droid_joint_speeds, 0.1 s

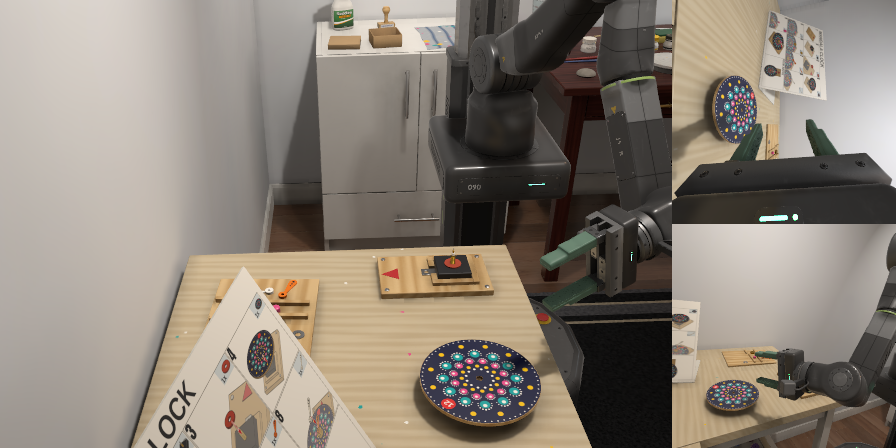R joints -12 61 85 -94 74 55, 706 -88 157, 41 -89 -21, 9 -19 98, 62. Torso joints 461. Camera 1432 -363 686, -86 -1 -51, 1 100 -3

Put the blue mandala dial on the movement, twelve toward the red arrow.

[0.00, 0.26, -0.07, -0.06, 0.01, 0.20, 0.44, -0.001]
